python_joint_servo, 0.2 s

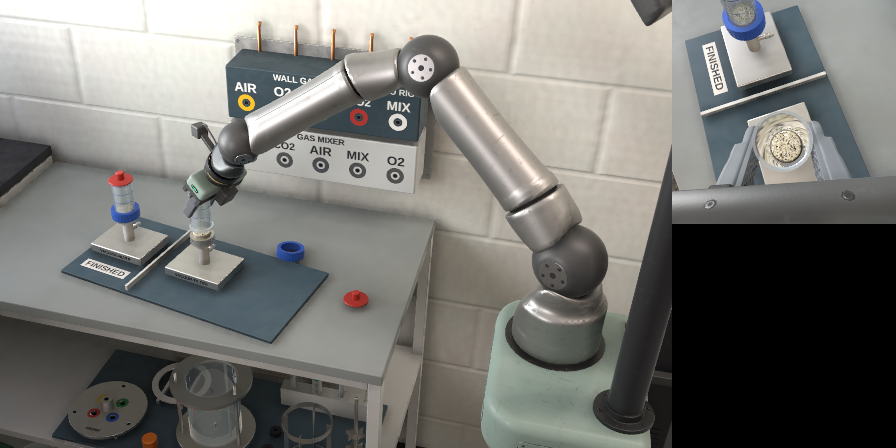R joints 27 43 28 86 -59 31 -120, 738 -146 1017, 52 -25 -82, -43 -90 0, 41. Torso joints 564. Base. Camera 130 1151 1890, 21 -81 -54, -97 -25 1
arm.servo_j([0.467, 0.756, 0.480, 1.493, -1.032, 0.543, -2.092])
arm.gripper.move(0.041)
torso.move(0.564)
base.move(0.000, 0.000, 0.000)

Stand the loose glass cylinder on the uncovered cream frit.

arm.servo_j([0.464, 0.756, 0.477, 1.491, -1.035, 0.544, -2.089])
arm.gripper.move(0.031)
